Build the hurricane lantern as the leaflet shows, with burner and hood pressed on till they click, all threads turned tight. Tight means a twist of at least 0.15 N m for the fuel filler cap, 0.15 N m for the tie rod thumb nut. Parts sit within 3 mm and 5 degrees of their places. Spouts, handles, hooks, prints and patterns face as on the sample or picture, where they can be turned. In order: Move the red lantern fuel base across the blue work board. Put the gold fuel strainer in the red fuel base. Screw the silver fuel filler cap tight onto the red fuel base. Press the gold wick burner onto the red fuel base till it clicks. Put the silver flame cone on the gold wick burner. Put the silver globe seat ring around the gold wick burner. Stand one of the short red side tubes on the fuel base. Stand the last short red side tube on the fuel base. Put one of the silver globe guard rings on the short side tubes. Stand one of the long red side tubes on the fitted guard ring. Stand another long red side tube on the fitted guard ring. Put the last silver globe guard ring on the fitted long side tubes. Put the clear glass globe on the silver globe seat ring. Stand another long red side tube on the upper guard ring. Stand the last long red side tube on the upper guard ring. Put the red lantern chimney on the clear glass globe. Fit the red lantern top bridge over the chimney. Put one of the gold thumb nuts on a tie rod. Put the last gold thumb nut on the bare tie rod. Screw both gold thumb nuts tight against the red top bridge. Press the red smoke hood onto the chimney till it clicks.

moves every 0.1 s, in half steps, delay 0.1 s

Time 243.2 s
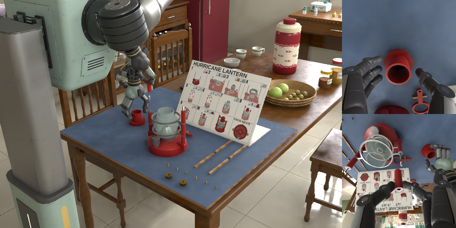C526 R476641616529590533426499567011t500484644i523583644m500513645r477584643e509535566 L458699663501600500582499557072t500546645i523456646m500455647r477456646e404576649

R500514504502500500500
L500498496
hold
hold
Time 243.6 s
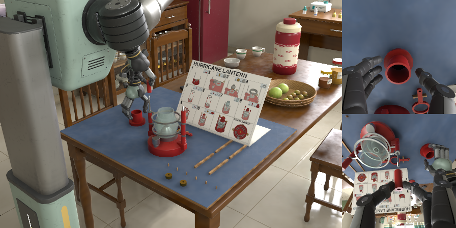C526 R476644618529590534426498567011t500484644i523583644m500513645r477584643e508536567 L458699663501600500582499557072t500546645i523456646m500455647r477456646e404576648

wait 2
L502496496
R502498494
hold
L500498496
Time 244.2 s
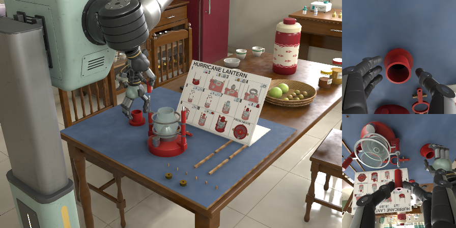C526 R476644617529590534426498567011t500484644i523583644m500513645r477584643e508536567 L458699663501600500582499557072t500546645i523456646m500455647r477456646e404576648

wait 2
R498502498500500502500 Lt500497500i500503500m500503500r500503500
R496508498500498504500 Lt500494500i500507500m500507500r500507500
R498510496 Lt500491500i500510500m500510500r500510500
R500510496 Lt500489500i500511500m500511500r500511500
